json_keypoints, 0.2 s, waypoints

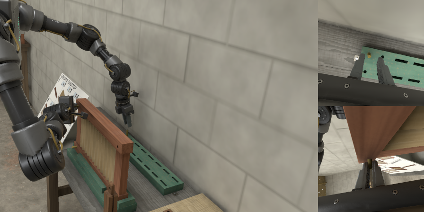R 338 82 263, 39 89 -22, 4 -26 -97, 8. L 621 214 108, 25 6 -97, 24 -97 1, 28. Base. Camera 214 -1238 790, 34 87 -35, 94 -33 10
{"right": {"points": [290.7, -24.9, 289.5, 337.2, 85.9, 276.3, 338.2, 78.5, 248.9]}, "left": {"points": [590.5, 207.1, 223.9, 626.4, 190.4, 108.1, 615.0, 237.4, 107.9]}, "base": [0.0, 0.0, 0.000]}

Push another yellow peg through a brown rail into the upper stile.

{"right": {"points": [294.0, -24.4, 290.5, 341.0, 85.1, 272.9, 341.7, 79.7, 253.3]}, "left": {"points": [591.4, 206.9, 223.6, 627.3, 190.2, 107.7, 615.8, 237.2, 107.5]}}
